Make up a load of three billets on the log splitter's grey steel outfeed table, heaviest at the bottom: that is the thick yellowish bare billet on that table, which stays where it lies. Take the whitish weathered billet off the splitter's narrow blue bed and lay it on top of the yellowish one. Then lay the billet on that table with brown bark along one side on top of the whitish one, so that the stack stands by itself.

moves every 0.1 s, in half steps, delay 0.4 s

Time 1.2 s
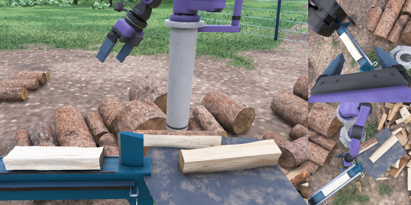C527 R464550421442581505543525587094e516441434

hold
R495506496
R487514492503496501500
R473528485505492504500
R459544475506490505500
R444558465510486508500
R432570457511482509500
R426576456510480510500
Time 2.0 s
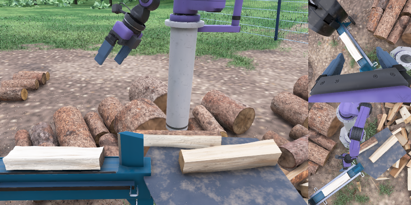C527 R462552419441581505541524588094e515442433

R425580455511480512500
R425580452511480512500
R428582452511478512500
R429582454508478512500
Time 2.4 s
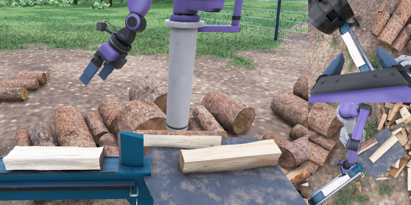C527 R449566411436577504529519594094e505457425

R429584454508480512500
R438578460508482512500
R451570468504484509500
R464554476503488508500
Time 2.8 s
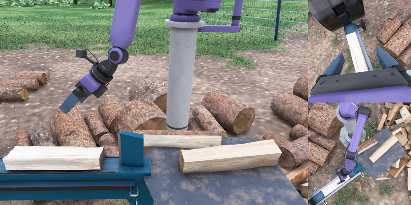C527 R433584401429571500513513598094e494479418

R476536483
R488518489501496502500
hold
hold
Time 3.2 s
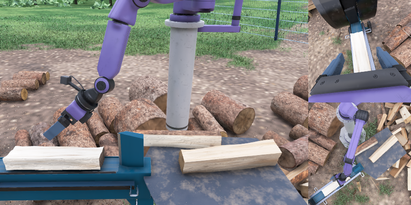C527 R420601394424565494500509600094e487501416

R500500500
hold
R500510500497500499500
R501522497493500500500
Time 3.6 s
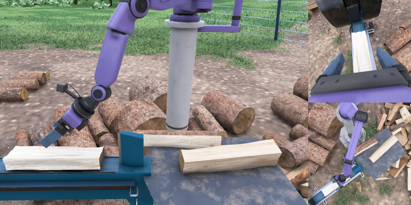C527 R418604392424564493497508600094e486508415

R501542497491500501500
R499558498490500500500
R500562500493500500500
R500554500496500501500
R502540499
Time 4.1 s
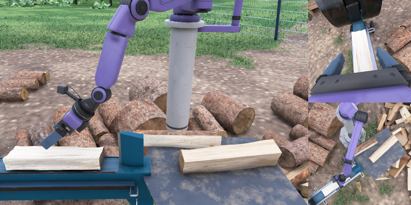C527 R418607392424564492497510599094e486511416

R500524500
R500512500
hold
R500502500
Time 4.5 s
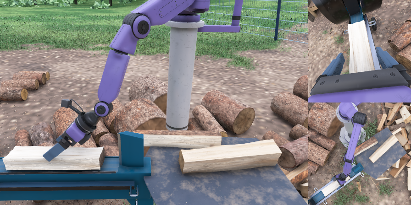C527 R418620391423563488497515599094e487524418

R500500500500500500460
R502500499500500500460
R502500499500500500460
R500500500500500500460
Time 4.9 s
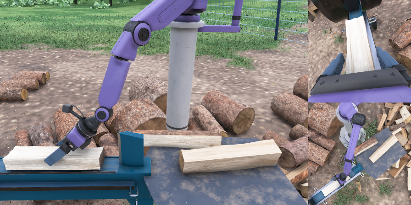C527 R418623391423563488497516599094e487528419

R500502500500500500460
R500502500500500500490
R500502500500500500490
R500502500500500500490
hold
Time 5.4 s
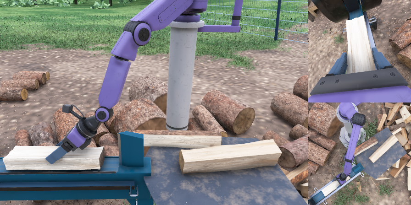C527 R418623391423563488497516599071e487528419

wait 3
R500486500
R500466500
R494432499501500502500
R497404499e503408493
R500382500504502502500
R507372500
R533380502505500504500
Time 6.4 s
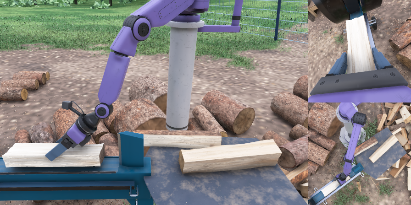C527 R418618391424564488497516599071e487525418

R566398500506498505500
R597428499505498504500
R615454501502498503500
R625476501503498505500
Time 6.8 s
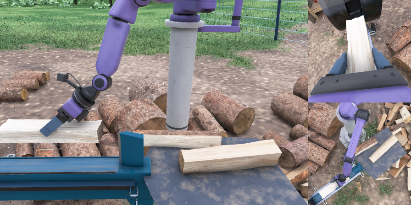C527 R420593391423563490498513599071e488501417

R628490502505498504500
R629500500504496502500
R629504500e591498481
R632506501503498501500e600502482
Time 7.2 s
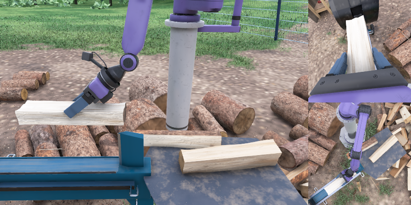C527 R442579392422562490495510599071e501482415

R632506501503496501500e598500473
R631506499503496501500e599502463
R629506500e604504464
R629506503503498501500e612506471
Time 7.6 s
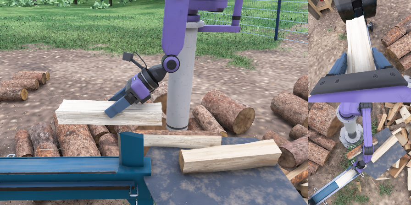C527 R471580392421561490493507600071e519479410

R630508502502496499500e618506481
R629508500502496499500e621508496
R629508500502496499500e622508508
R632510501501496497500e621510516
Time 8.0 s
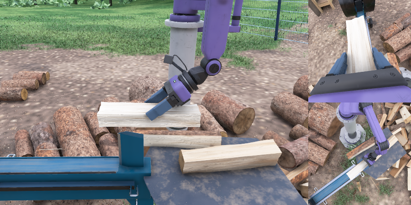C527 R499581392421561490491505600071e542479403

R630514502501496497500e615514522
R628524499501496497500e607522528
R624534499502496496500e594534534
R606548502e575548531
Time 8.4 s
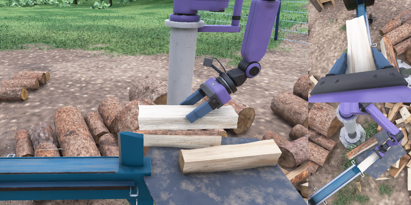C527 R528583393422562489489504599071e569480402

R583558501501496497500e556560525
R550562499
R523560498501498497500
R507546500501500497500
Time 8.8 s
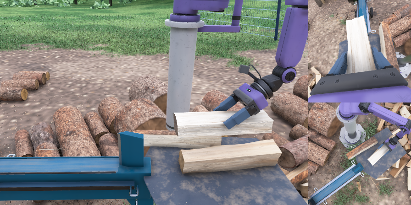C527 R556590393424563488487503599071e592485408

R503528501
R500512500
hold
hold
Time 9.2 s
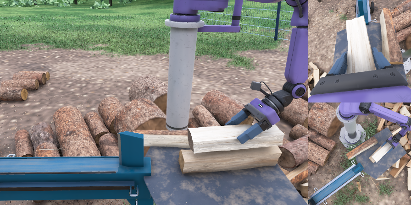C527 R565603393425565487485503599071e600499412

R502498499
hold
hold
R500502500
R500506500
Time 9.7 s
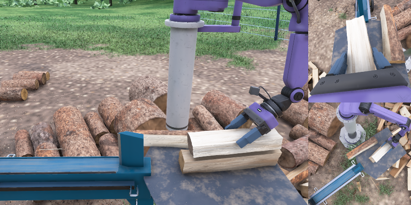C527 R565606393425565487485503599071e600503412

R502508499
R502508499
R500508500
R500506500
R502506499
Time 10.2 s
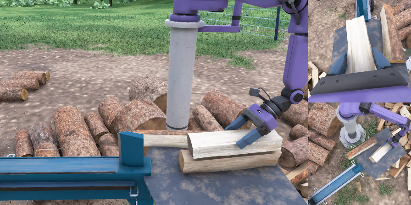C527 R565607393425565487485503599071e600504412

R502508499
R500510500
R500498500
hold
